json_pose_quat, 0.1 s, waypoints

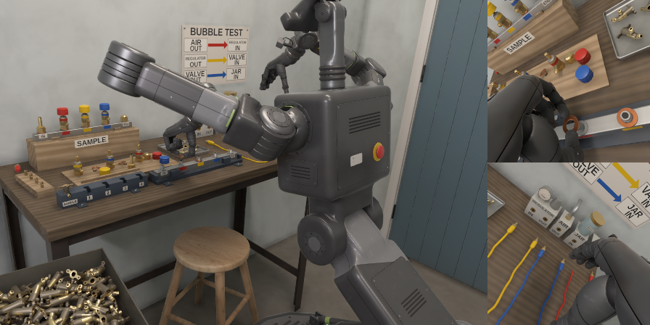R 452 -223 234, 0 0 -100, 100 0 0, 96, tips 15 -12 123, 21 106 124, 4 106 125, -13 107 122, -28 104 102. L 441 191 60, 0 0 -100, -95 -31 0, 9, tips 18 -29 107, 18 -63 108, 6 -44 64, -10 -41 58, -22 -41 52. Base. Camera -509 857 479, 67 -66 -35, -69 -73 6
{"right": {"position": [0.452, -0.223, 0.234], "rotation": [0.002, -0.707, -0.707, 0.001], "gripper": 0.096, "thumb": [0.015, -0.012, 0.123], "index": [0.021, 0.106, 0.124], "middle": [0.004, 0.106, 0.125], "ring": [-0.013, 0.107, 0.122], "little": [-0.028, 0.104, 0.102]}, "left": {"position": [0.441, 0.191, 0.060], "rotation": [0.001, 0.808, -0.589, -0.002], "gripper": 0.009, "thumb": [0.018, -0.029, 0.107], "index": [0.018, -0.063, 0.108], "middle": [0.006, -0.044, 0.064], "ring": [-0.010, -0.041, 0.058], "little": [-0.022, -0.041, 0.052]}, "base": [0.000, 0.000, 0.000]}

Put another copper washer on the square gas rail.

{"right": {"position": [0.453, -0.223, 0.234], "rotation": [0.001, -0.707, -0.707, 0.001]}, "left": {"position": [0.443, 0.192, 0.052], "rotation": [0.001, 0.809, -0.587, -0.002], "gripper": 0.000, "thumb": [0.017, -0.032, 0.105], "index": [0.018, -0.059, 0.106], "ring": [-0.011, -0.042, 0.058], "little": [-0.021, -0.040, 0.053]}}
